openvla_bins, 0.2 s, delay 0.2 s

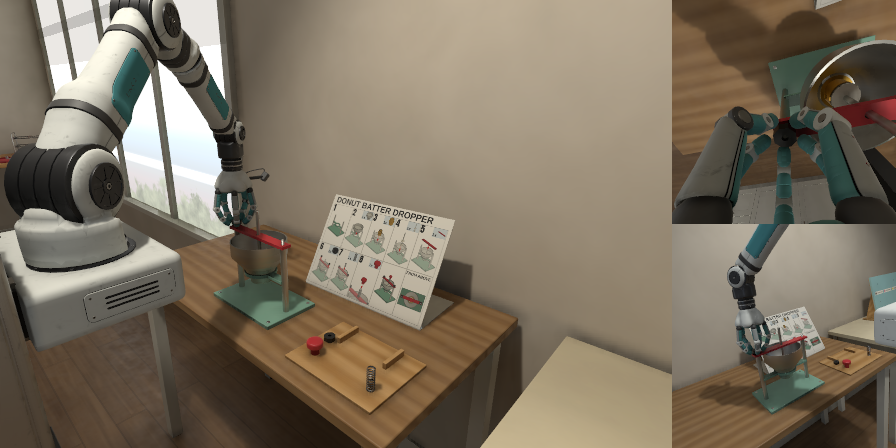R -294 -14 1226, 0 94 33, -37 30 -88, 35, tips 0 -25 147, 24 -8 147, 15 21 146, -15 21 147, -24 -7 147. Base. Camera 609, -1 -95 -32

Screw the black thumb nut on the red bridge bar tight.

128 128 127 128 199 152 19 128 129 128 126 129 128 128 129 128 129 128 128 130 129 128 128 128 128
